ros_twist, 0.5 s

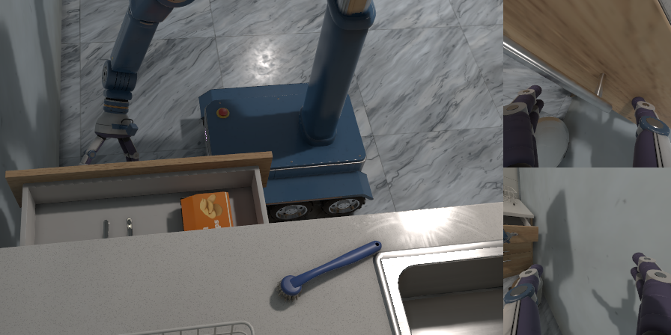R 635 -241 356, 72 66 -22, 69 -62 37, 126, tips 0 -75 146, 12 74 147, -12 74 147. L 594 441 10, 19 75 -64, 80 26 54, 126, tips 0 76 145, 12 -74 146, -12 -74 147. Camera 479 1239 1308, -15 -51 -85, -99 14 9

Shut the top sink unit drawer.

right_twist: {linear: {x: 0.000, y: 0.000, z: 0.000}, angular: {x: 0.00, y: 0.00, z: 0.00}}
right_gripper: {position: 0.126}
right_thumb: {thumb_x: 0.000, thumb_y: 0.000, thumb_z: 0.000}
right_index: {index_x: 0.000, index_y: 0.000, index_z: 0.000}
right_middle: {middle_x: 0.000, middle_y: 0.000, middle_z: 0.000}
left_twist: {linear: {x: 0.003, y: 0.223, z: -0.002}, angular: {x: 0.09, y: -0.02, z: 0.06}}
left_gripper: {position: 0.126}
left_thumb: {thumb_x: 0.000, thumb_y: -0.002, thumb_z: -0.001}
left_index: {index_x: 0.000, index_y: 0.000, index_z: 0.000}
left_middle: {middle_x: 0.000, middle_y: 0.000, middle_z: 0.000}
